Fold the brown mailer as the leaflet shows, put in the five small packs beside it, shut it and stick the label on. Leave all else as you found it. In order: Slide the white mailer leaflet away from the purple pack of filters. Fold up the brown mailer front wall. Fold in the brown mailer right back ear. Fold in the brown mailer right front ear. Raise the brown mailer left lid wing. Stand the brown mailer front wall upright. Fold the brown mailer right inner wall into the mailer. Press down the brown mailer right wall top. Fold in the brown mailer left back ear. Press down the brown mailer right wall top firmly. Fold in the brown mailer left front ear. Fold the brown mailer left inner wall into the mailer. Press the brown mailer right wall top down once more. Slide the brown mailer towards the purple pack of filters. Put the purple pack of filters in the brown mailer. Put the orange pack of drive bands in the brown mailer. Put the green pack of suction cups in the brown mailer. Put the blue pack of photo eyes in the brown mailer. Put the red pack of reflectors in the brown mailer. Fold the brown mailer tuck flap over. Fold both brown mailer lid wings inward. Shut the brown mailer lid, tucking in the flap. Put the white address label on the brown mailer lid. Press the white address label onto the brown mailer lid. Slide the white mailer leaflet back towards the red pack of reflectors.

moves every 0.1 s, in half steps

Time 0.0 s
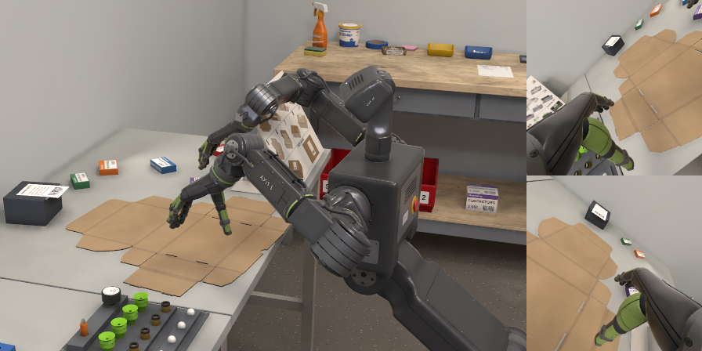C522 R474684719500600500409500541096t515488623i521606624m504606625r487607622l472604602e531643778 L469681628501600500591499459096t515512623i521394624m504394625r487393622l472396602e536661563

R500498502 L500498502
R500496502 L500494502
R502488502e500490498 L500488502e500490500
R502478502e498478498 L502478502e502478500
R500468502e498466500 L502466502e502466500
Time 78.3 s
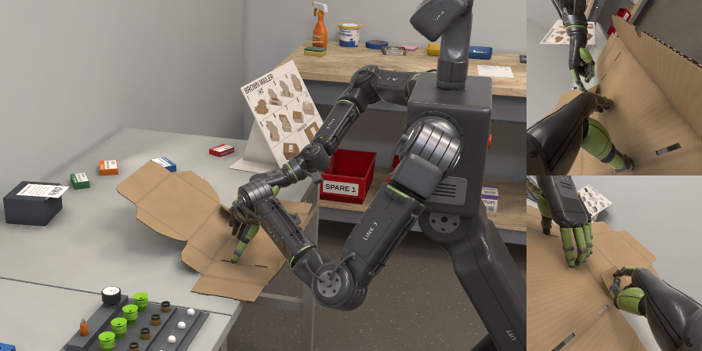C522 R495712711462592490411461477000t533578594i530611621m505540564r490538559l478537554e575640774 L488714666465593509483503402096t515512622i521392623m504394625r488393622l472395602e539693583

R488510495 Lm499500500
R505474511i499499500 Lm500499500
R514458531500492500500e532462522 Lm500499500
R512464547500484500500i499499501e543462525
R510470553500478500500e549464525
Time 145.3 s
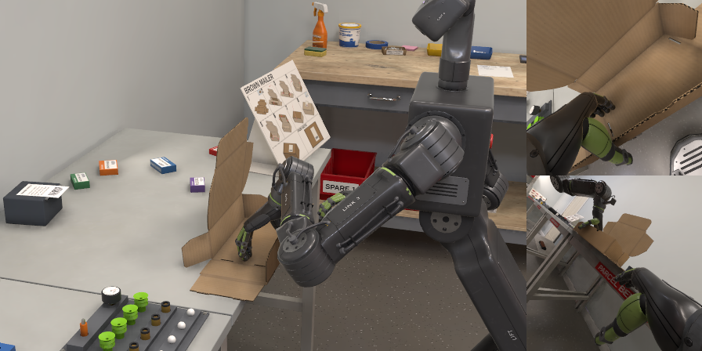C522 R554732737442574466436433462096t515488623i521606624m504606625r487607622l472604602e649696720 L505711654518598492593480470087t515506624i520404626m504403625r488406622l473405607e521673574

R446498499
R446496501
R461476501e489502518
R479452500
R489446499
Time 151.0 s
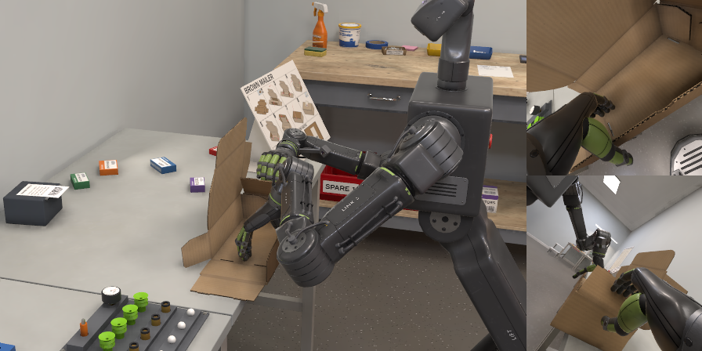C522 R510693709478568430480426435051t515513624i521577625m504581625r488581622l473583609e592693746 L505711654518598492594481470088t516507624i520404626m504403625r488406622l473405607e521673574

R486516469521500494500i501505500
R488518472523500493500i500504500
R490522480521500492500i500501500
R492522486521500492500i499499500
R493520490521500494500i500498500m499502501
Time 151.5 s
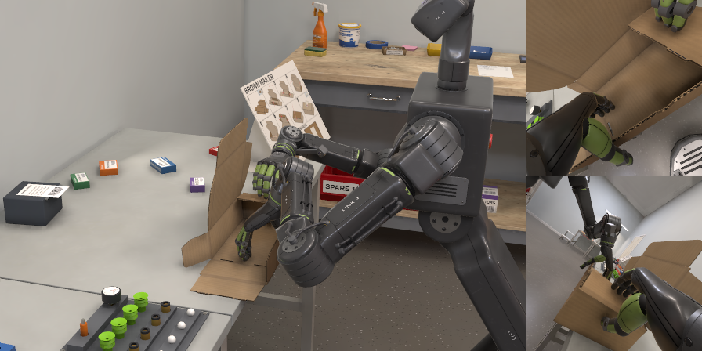C522 R508698704483581444477441423054t515512624i521582625m504580624r488581622l473583609e590692747 L505711654518598492594481470088t516507624i520404626m504403625r488406622l473405607e521673574

hold
Ri500499500
Rm500500501
Rt500502500
R496506495503500497500t500503501
R498504494511500495500m500499501
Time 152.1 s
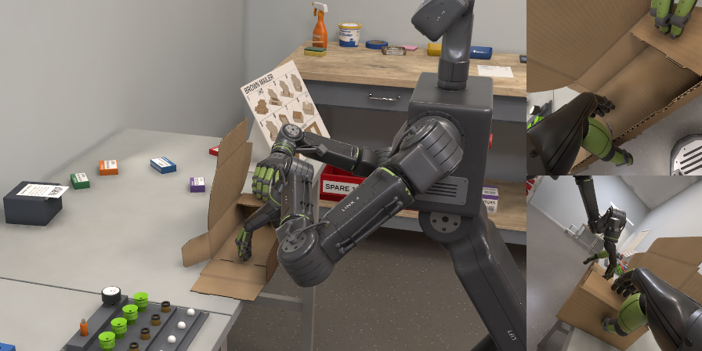C522 R508700703484584449476446419054t515512624i521581625m504581625r488581622l473583609e589691747 L505711654518598492594481470088t516507624i520404626m504403625r488406622l473405607e521673574

R500502492517500493500
R502502491519500494500t501503500
R504502493521500494500
R502506493522500491500t502502499i500499500m501498499r500495500l500495500
R498510492524500491500t501505499i500497500m501496499r500494500l500494500
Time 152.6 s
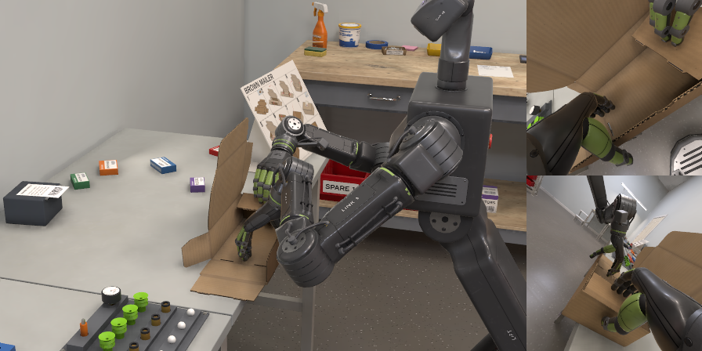C522 R509700703489593465473463411053t514513625i521580625m504582626r488580622l473582609e587688750 L505711654518598492594481470088t516507624i520404626m504403625r488406622l473405607e521673574

R493510492526500490500t501505499i500496500
R493508492524500491500t501503500i500498500m500498500
R496506495515500495500t501501500l500499500
R497504497t501500500i500502500m500501500
hold
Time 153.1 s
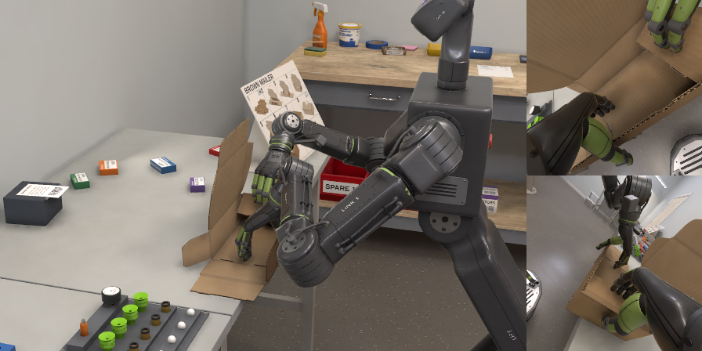C522 R509702702493598481471480406050t515514624i521578625m504579625r488575622l473577609e583685751 L505711654518598492593481470088t516507624i520404626m504403625r488406622l473405607e521673574

Rt500499500
hold
R498506499505500496500t501506500i500497500m500498500
R497512497511500495500
R496514499515500494500
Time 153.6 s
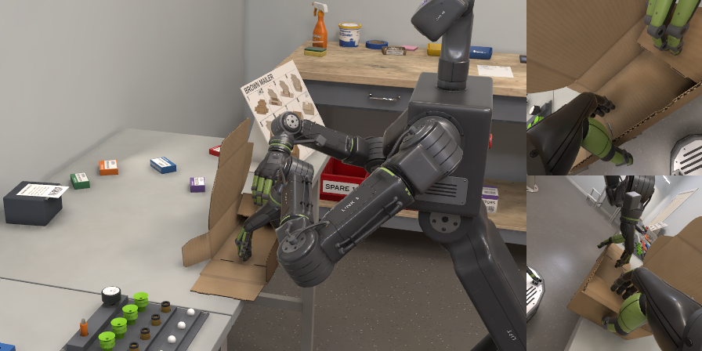C522 R509703702495599485471484406049t515515624i521578625m504579625r488575622l473577609e582685751 L505711654518598492594481470088t516507624i520404626m504403625r488406622l473405607e521673574

R496516501515500495500t500507500i500496500m500496500r500497500l500497500
R496516501513500496500r500496500
R496516501513500496500t500506500i500496500m500496500l500497500
R497514503511500495500t500506499i500496500m500496500r500497500l500497500
R499514502509500495500t500506499i500496500r500497500l500497500
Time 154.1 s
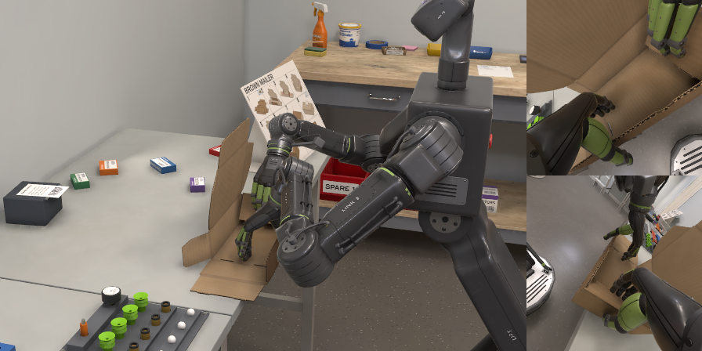C522 R509706703499600498471497404039t515520624i521573625m504574625r488571622l472573609e579683752 L505711654518598492593481470088t516507624i520404626m504403625r488406622l473405607e521673574

Rt500506499i500496500m500497500r500496500l500497500
R498506501504498499500m500497500r500499500l500497500
Rt501507499i500497499m500497500r500498500
R496504499500500500500t501508499i500496499m500497500l500498500
Rt501509498i500495499m500497499r500498499l500498500
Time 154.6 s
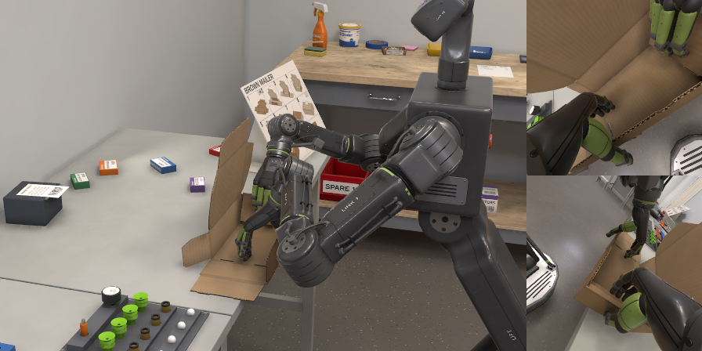C522 R510707704500600501471501404033t515523624i521570625m504571625r488568622l472569609e579683752 L505711654518598492593481470088t516507624i520404626m504403625r488406622l473405607e521673574

Rt501510498m500497499r500498499
Rt501512498i500495499m500497499
Rt501512498i500494499m500497500l500499500
Rt501513498m500497500
Rt501515497i499493499m500496499l500499500
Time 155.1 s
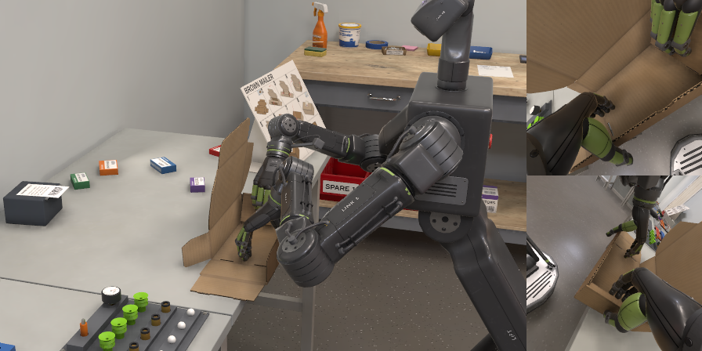C522 R510707704500600501471501404028t515525624i521567625m504568625r488567621l472567609e579683752 L505711654518598492594481470088t516507624i520404626m504403625r488406622l473405607e521673574

Rt501516497i499493499m500496499l500498500
Rt500512497i500495499
Rt500508499i500498500m500500501
Rt500505499i500501500r500501501
Rm500501500
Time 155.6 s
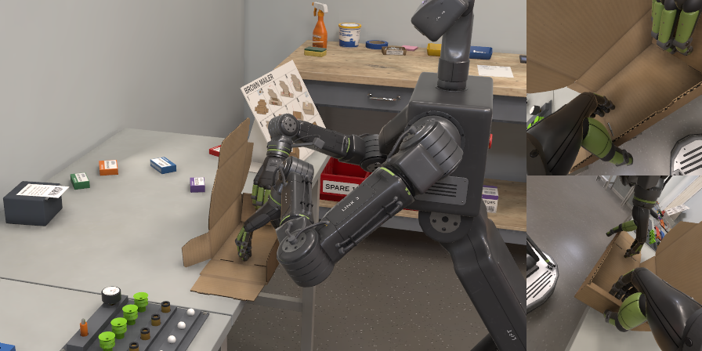C522 R510707704500600501471501404026t515525624i521566625m504566625r488567621l472565609e579683752 L505711654518598492594481470088t516507624i520404626m504403625r488406622l473405607e521673574

R495510497t501517496i500494498m500497499r500499500
R498518499t502524493i500490497m500495498r500497499
R498524501t502525492
R498524499t502525492i500491498m500495499r500498500l500498500
R498522499r500498500
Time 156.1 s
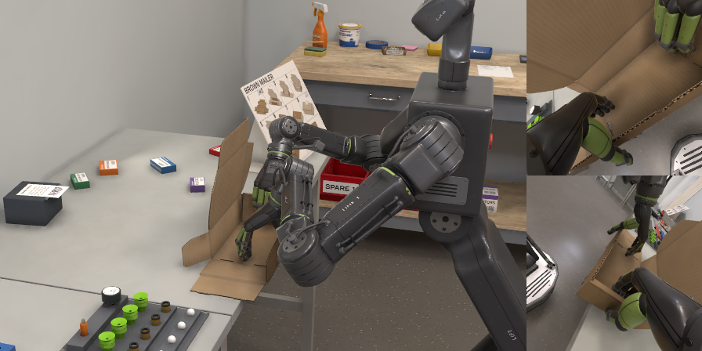C522 R510709705499600501471501404018t515530623i521562624m504563624r488564621l472565609e580683752 L505711654518598492594481471089t516506624i520403626m504403625r488406622l473405607e521673574

R498522501t503524492i499490497m500495499
R499522502t503525491i499489497r500498500 Lt499499501i501498500
R499522504t503526490i499488496r500497499
R499520504
R498520507t504527490i500487496m501494498 Lt500494501i501501500m500501500
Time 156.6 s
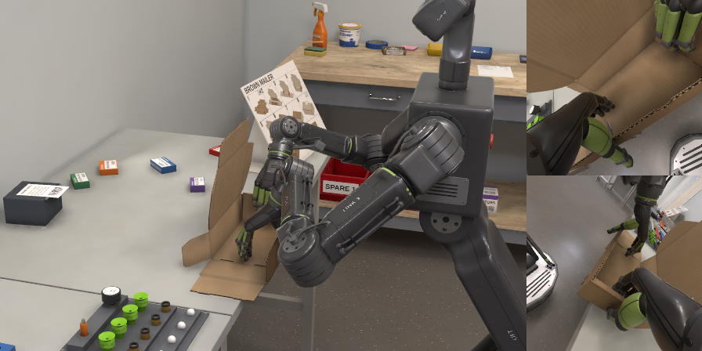C522 R510709706498600500471500404017t514531622i520562624m504563624r487563621l472563609e581683752 L505711653518598492593480470093t515509624i520402626m504401625r488406622l473405607e521673574

R498518507t504527489i500486496m501493498 Lt500489502i501503500
R499516504 Lm500502501
R499514504
R499512504 Lt500495501
hold
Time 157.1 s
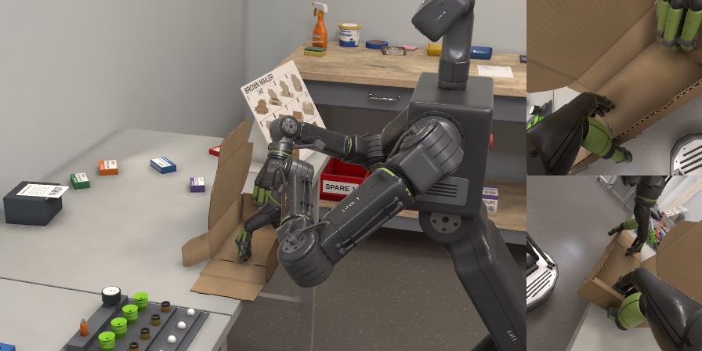C522 R510709706499600500471500404016t515533622i521563624m504564624r487564621l472563609e581683753 L505711653518598492593480470086t515503625i520403625m504402625r488406622l473405607e521673574

R499512504 Lt500497501i500501501
Lt500499500m500500501
Lt500499500i501500500
Lt500497500
hold
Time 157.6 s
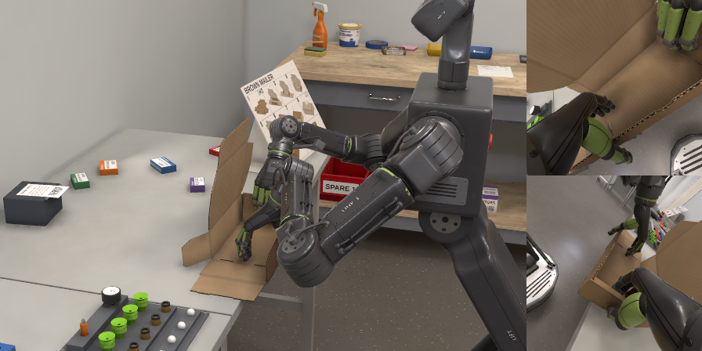C522 R510709706499600500471500404015t515533622i521563624m504564624r487564621l472563609e581683753 L505711653518598492593480470086t516504625i521403626m504403625r488406622l473405607e520673574

Lt500499500
R499510504 Li500499500
R500508506 Lt499501500i500498500
R500508506 Lm500498500
R500508506i499484495m500492497r501496499
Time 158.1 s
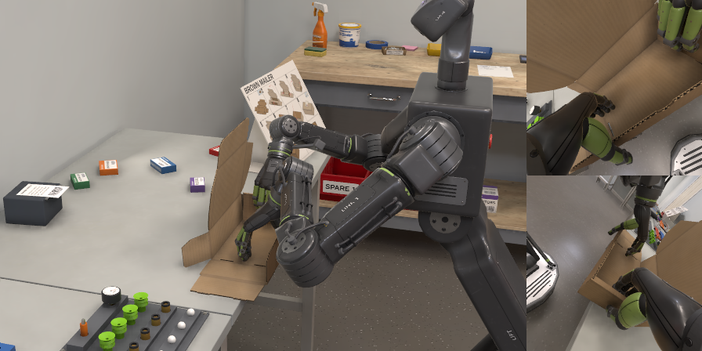C522 R510709706499600500471500404014t515534622i521563624m504564624r487564621l472563609e581683753 L505711654518598492593481470087t515506624i520404626m504403625r488406622l473405607e520673575

hold
Lt500499501
hold
hold
Lt500495501
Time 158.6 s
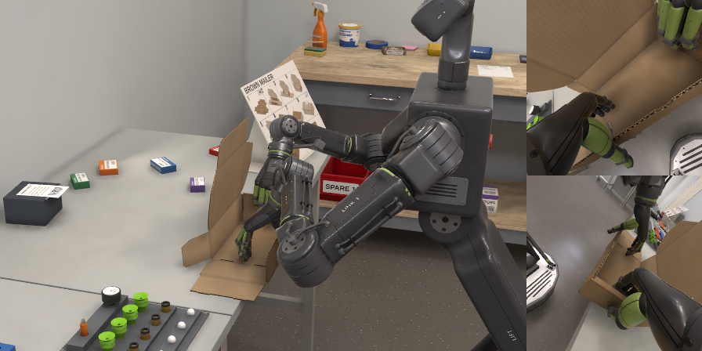C522 R511709706499600500471500404013t515535622i521562624m504563624r488563621l472563609e581683753 L505711653518598492593480470093t515509624i520402626m504402625r488406622l473405607e521673574

Lt500490502i500502501m500501501
Lt500490502i500503501m500502501
R499506504499500498500
R499504502496500499500
R499502502492500502500 Lt500494501
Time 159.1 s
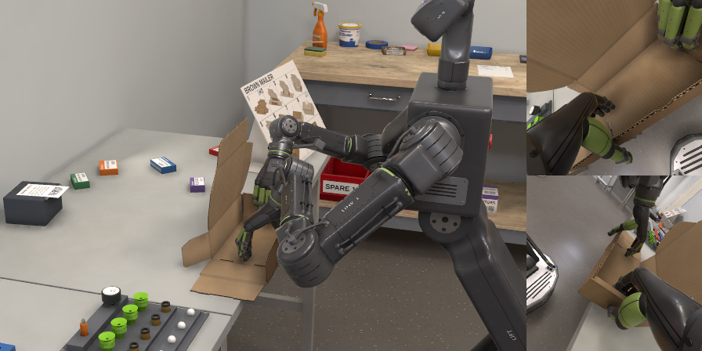C522 R511709706499600499471498404013t515535622i521562624m504563624r488563621l472563609e581683753 L505711653518598492593480470087t515504625i520403626m504402625r488406622l473405607e521673574

R499498502488500503500t504528488i499482493m500489496l501496500 Lt500495501i501501500
R499496502487500504500
R497496503487500504500 Lt500497501m500500501
R496494501487500504500t505527488i500483494m501490497r500497499l500497499 Lt500498500i501500500
R496492499485502505500r500499500 Lt500498500i501499500m500499500
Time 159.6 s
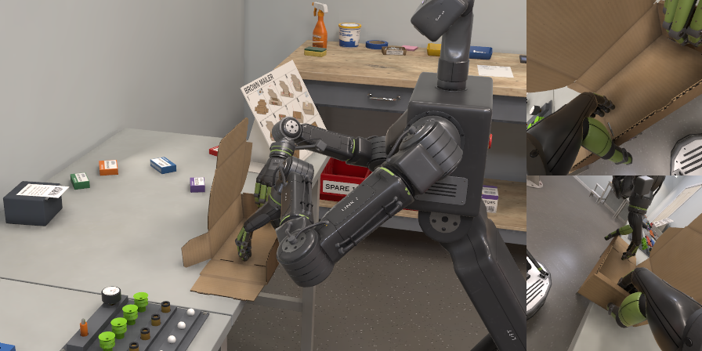C522 R511708707496599486472486405004t515539622i519557624m504558624r488560620l472560609e585685753 L505711654518598492593481470087t515505625i520404626m504403625r488406622l473405607e521673574

R496494499488502503500t504526488i501485494
Rt504527488i501484494m500492497r500499500 Lt500499501
R497494497t504528487 Lt500500501i501498500
R497494497499500502500
Lt501494501
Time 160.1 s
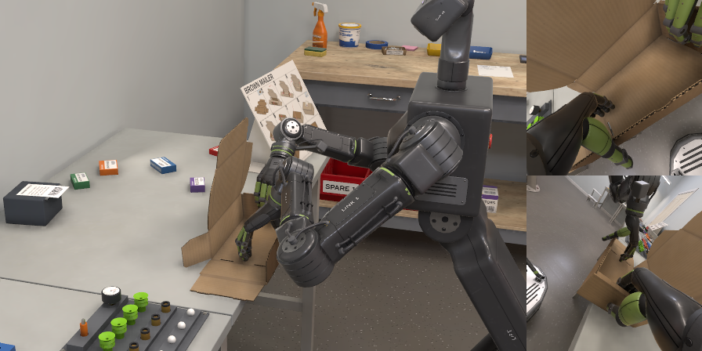C522 R511708707494598483472482406004t515538622i522556625m504557624r488560620l473560609e586685753 L505711653518598492593480470093t514510624i520402626m504402625r488406622l473405607e521673574

Lt501488502i501502500m500501500
hold
R496496495504500499500
R496498493513500496500
R496500493519500494500 Lt500498501i501501501m500500501
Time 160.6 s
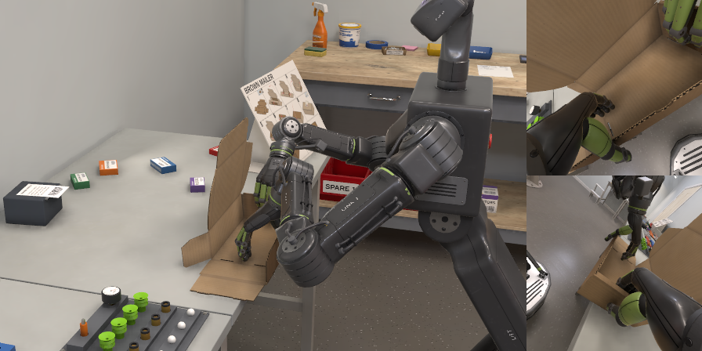C522 R511708707496599487472487405004t515538622i522556625m504557624r488559620l473560609e585685753 L505711654518598492593480470084t515502625i520403625m504403625r488406622l473405607e521673574

R495502491521500494500 Lt500499501i501500501
R495504491521500492500 Lt500500501
R495506491522500491500 Lt501499500i501499500m500499500
R496506493517500495500 Lt501494501i501501500m500501500
R496506495510500497500 Lt501490502i501502501
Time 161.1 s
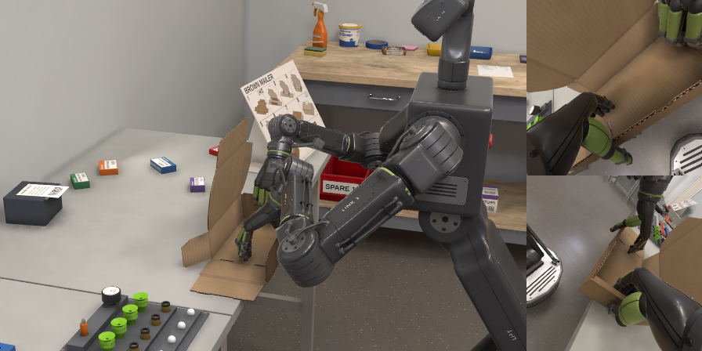C522 R511708707501600507471507405004t515537623i522556624m504556624r488559620l473558609e579682753 L505711654518598492593480470087t515505625i520403626m504403625r488406622l473405607e521673574

Li501502500
hold
R497506497499500498500 Lt500495501
R496506499494500500500t502516494i498492497m501496499 Lt500497501i501501501
R496504501483500505500t500501500i500500501m500499500 Lt500499501i501501501m500499501
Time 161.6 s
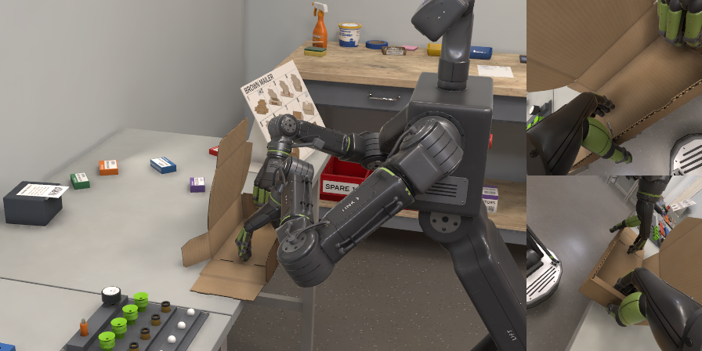C522 R511708707501600506471506404004t515537623i522556624m504556624r488559620l473558609e579682753 L505711654518598492593480470086t515504625i520402625m504403625r488406622l473405607e521673574

R495504504477500507500t500498500i500502500m500502500r500502500l500502500 Lt500499500i501500500
R493504506475500507500t500497500i501504500m499505500r500505500l500505500 Lt501496501i501501500
R492504509473500508500t500495500i500506500m500506500l500508500 Lt501492501i501503500m500501500
R494502508473500508500t500495501i500507501m500506501r500503501
R495500506471500509500i499505501r500502501l500504500 Lt500494501
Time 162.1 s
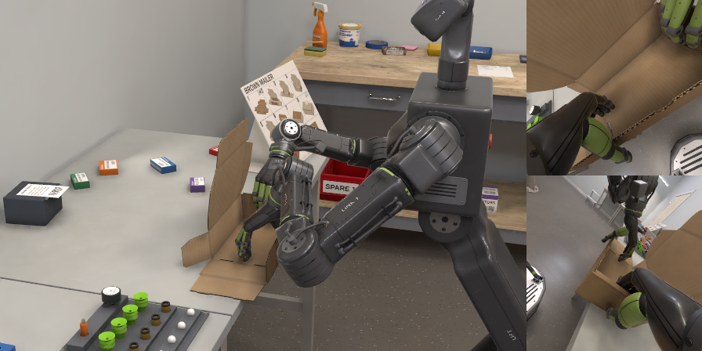C522 R510708707493598479472478407018t515530624i522563625m504563625r488564621l473566609e586685753 L505711654518598492593480470084t515503625i520403625m504404625r488406622l473405607e521673574

R497500505467500510500 Lt500498501i501500501m500499501
R499500504465500510500 Lt500500501
R499500504465500510500 Lt500499500i501499500m500498500
R497502505465500510500l500501501 Lm500499500
R497502505465500510500 Lt500491501i500502500m500501500
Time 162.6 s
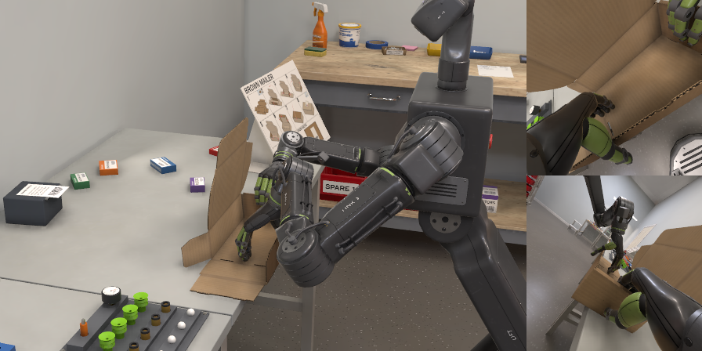C522 R510708707484585449476447419021t515529624i521564625m504564625r488565621l473569609e592690750 L505711653518598492593480470086t515505625i520403625m504403625r488406622l473405607e521673574

R497504505473500508500
R497510505487500504500r499501501l500497500 Lt500496501m500499501
R497512505t500501500 Lt500499501i501500501
R497516505l500494499 Lt500501500i501499500m500498500
R497518503l500493499
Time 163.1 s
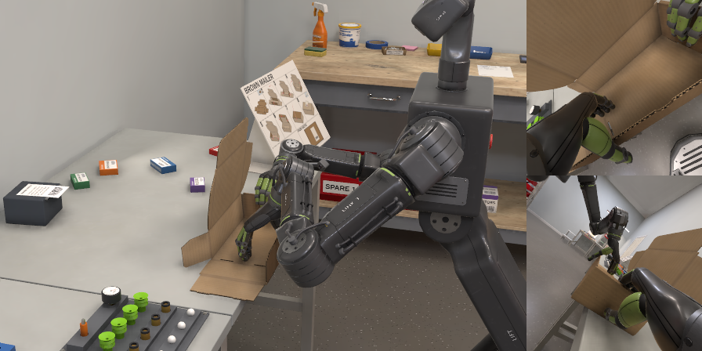C522 R509708707482579441479439424022t515528625i521566626m504564625r487566622l472572609e592692747 L505711653518598492593480470087t515504625i521403626m505403625r488406622l473405607e521673574

Rl500492499 Lt500499500
Rt499501500l500492500
Ri499498499l500492500 Lt499500500
Rl500491500 Li500499500
R497516505t499502499i499498499l501490499 Lt500501500
R497520505i500498500l501489499
R497522505l501488499
Rt500504499i501500500r500495500l501496500
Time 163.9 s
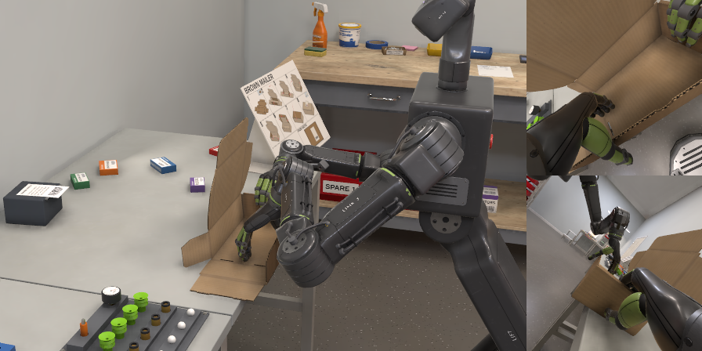C522 R509709707481579442480439424022t515528624i520565625m504564625r487566622l472570609e592692747 L505711653518598492593480470089t515506624i521402625m504403625r488406622l473405607e521673575

Rt500508499i500498500m500499500l501497500
Ri500498499l501497500
Rt500505499l500498500
R499520502l500498500
R499522502
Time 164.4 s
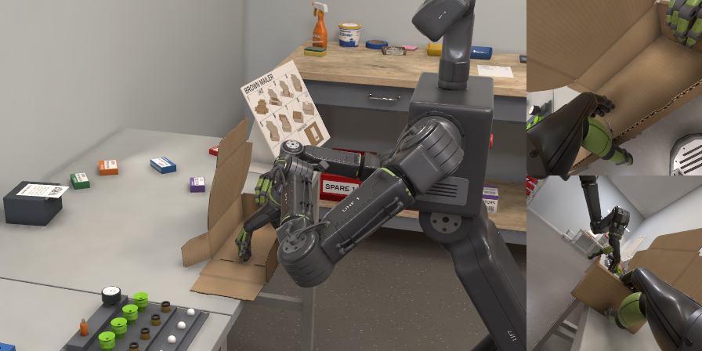C522 R509709707481579442479439424019t516531624i521567625m504563625r487562622l472576609e592692747 L505711653518598492593480470089t515506624i520403625m504403625r488406622l473405607e521673575

R499524502r500499499l500498500
hold
hold
R499520504504502493500t500507498i500493499m500499499l500497501
R500518506510502491500t501515496i500489498m500497499r501498499
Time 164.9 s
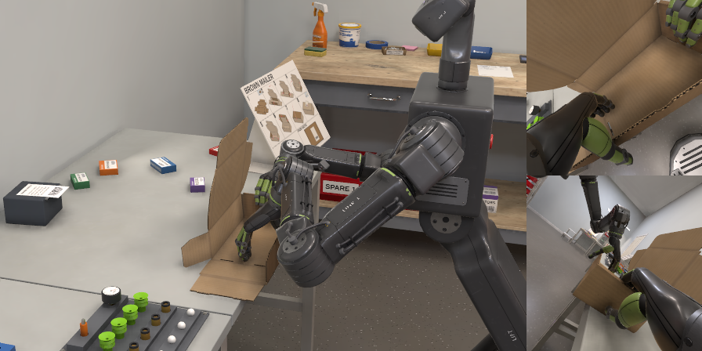C522 R510709708481580443478440423019t515532623i521568625m504563625r487562621l472578609e593692747 L505711653518598492593480470089t515506624i520403625m504403625r488406622l473405607e520673574

R500514506512502490500t502524491i499484496m501494498r501497499
R500512508512500492500l501497500
R501510510510500493500r500496499
R499510511508502493500t502518493i500489498m500496498r500495498l501496500
R499508511505502494500r500494498l500496500
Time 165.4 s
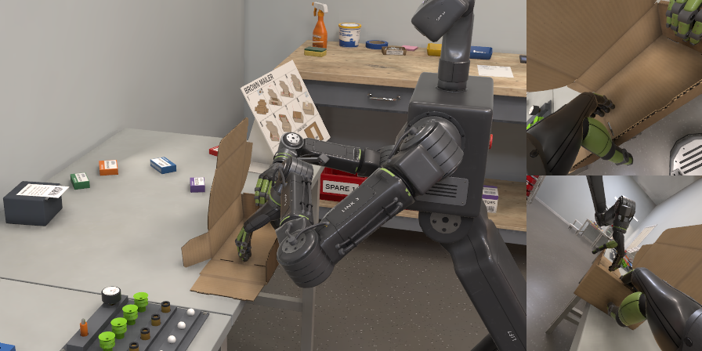C522 R510709708484587453476450417008t515539622i521563624m504561624r487562622l473577609e592690750 L505711653518598492593480470089t516506624i521403625m505403625r488406622l473405607e521673574

Rt502515494m500495498
Rl500496500
Rr501494498
Rm500495497
Rr501493498
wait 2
R499512511
R498516509
R498518509
R500520508
R500522508t502517493i499490497m500497499r500496499
R498524509
hold
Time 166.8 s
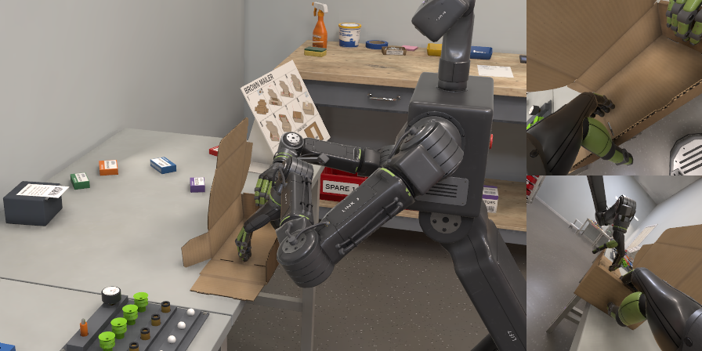C522 R510709708484587453476450417007t515539622i520562623m504561624r487562622l472575609e592690750 L505711653518598492593480470089t516506624i521402625m505403625r488406622l473405607e520673575

hold
R498526509501502496500t502513495i500492499m500497499
R498526509503502495500t502510496i500493499m500498499l500498500
R498528509505502494500t501508497i500494499m500499499r501496499
R500530508t501507497
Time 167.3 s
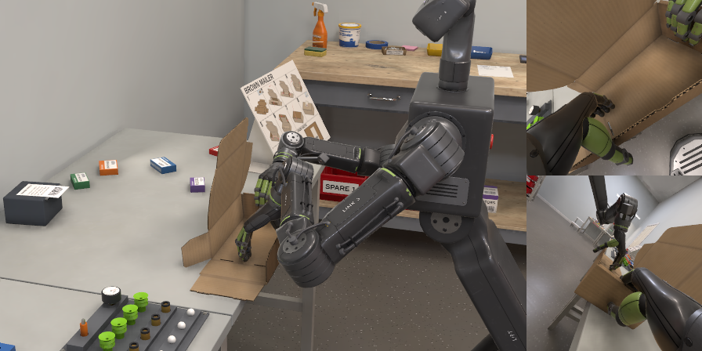C522 R510709709484588455476452416008t516540622i521564624m504562624r487562622l472576609e592690750 L505711653518598492593480470089t516506624i521402625m505403625r488406622l473405607e520673575

Rt501506498i500494499
Rt501505498r500496499
R500528508503500495500t501504499i500494499
Rm500499500
Rt501507498i500492499m500498500
R499530504497502497500t502516493i500487496m500495498r501495498
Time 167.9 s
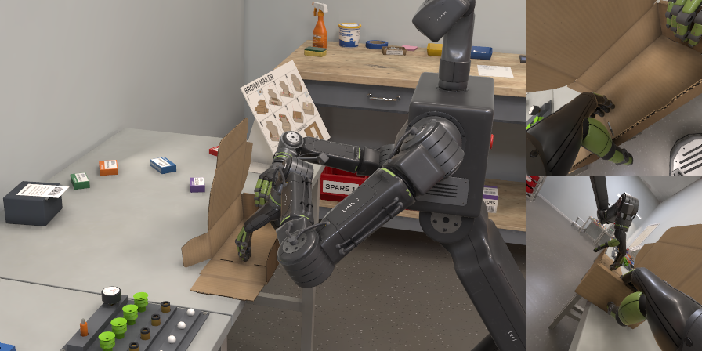C522 R510710709485588455476452415009t516540621i521566625m504563625r487563623l472576609e592690750 L505711653518598492593480470089t516506624i521402625m504403625r488406622l473405607e520673575

R499532502493502498500t502518492i499485496m501494498l500497501
R498534499491502498500
R497536497491502498500r500494498
R497536497493500496500r500495498l500497500
R497538497493500496500l501498500
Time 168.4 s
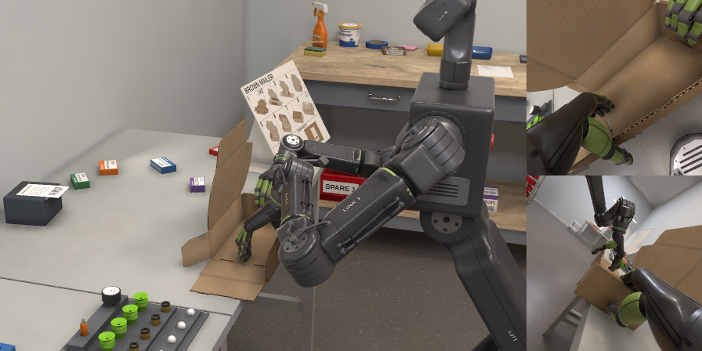C522 R510710708483585450477448418008t516539621i520564624m505561624r487561622l472577609e592691749 L505711653518598492593480470089t515506624i520402625m504403625r488406622l473405607e520673575

hold
hold
R498526499t502515494i500489498m500497499r500497499l500498500
R499514502t501505498i500496499m500499499r500499500l500499500
R499508502497500497500t500499500i500501500m500501500r500501500l500501500
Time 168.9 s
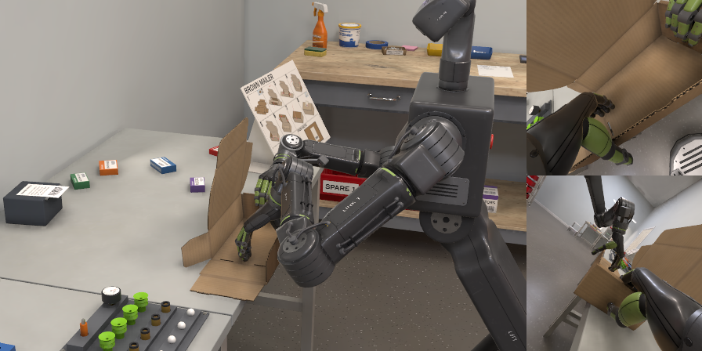C522 R510710708484585450476448418010t516538621i521565624m505561624r487562622l472578609e592691749 L505711653518598492593480470088t515506624i520403625m504403625r488406622l473405607e520673575

R499502502499502498500t500497500i500503500m500503500r500503500l500503500
R497496503506502498500t500495500i500505500m500505500r500505499
R492490502512502497500t500487502i500509501m500510500r501508499l500505500
R489486499516502497500t500487503i500509502
R491484497518502499500t500490502i500503501m500505501r500506500l500500501
